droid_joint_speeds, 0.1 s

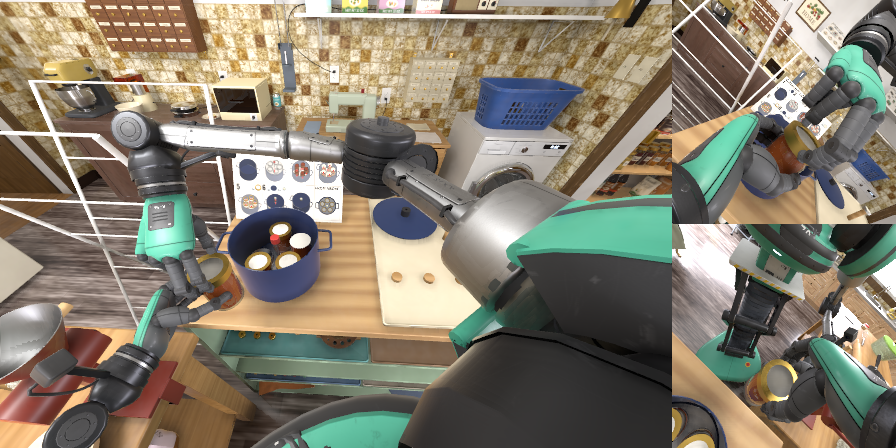R joints 88 12 -84 73 120 -102 -94, 393 25 273, 1 -7 -100, -94 34 -3, 61, tips 15 7 124, 23 84 125, 6 83 125, -10 43 56, -22 42 51. L joints -15 26 -15 126 68 -25 38, 393 25 225, 13 -98 -13, -99 -13 -1, 56, tips 15 -12 125, 21 -83 126, 4 -84 125, -12 -85 122, -28 -82 109. Torso joints 395. Base. Head -32 42. Camera 77 -43 599, 62 -39 -68, -52 -85 1

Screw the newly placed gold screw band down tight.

[-0.12, 0.63, 0.11, 0.74, -0.16, 1.01, 1.57, 0.52, 0.000, 0.000, 0.000, 0.000, 0.000, 0.000, 0.000, 0.000, 0.000, 0.000, 0.000, 0.000, 0.000, 0.000, 0.000, -0.01, 0.01, 0.01, 0.00, 0.02, 0.01, -0.01, 0.57, 0.000, 0.000, 0.000, 0.000, 0.000, 0.000, 0.000, 0.000, 0.000, 0.002, 0.010, -0.003, 0.000, 0.000, 0.000, -0.001, 0.000, 0.000, 0.00, 0.00, 0.00]
